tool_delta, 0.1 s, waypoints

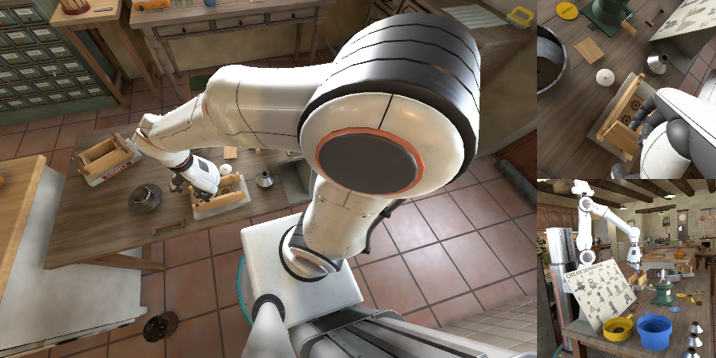R -261 613 287, -52 84 -17, 79 55 28, 38, tips 21 26 166, 21 107 167, 9 62 105, -14 57 94, -30 55 84. Base. Camera 739, 0 88 47, 100 0 0

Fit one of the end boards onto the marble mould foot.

R499507502500500500500t499501501i500500500m500500499r501499499l500500500 B500500500
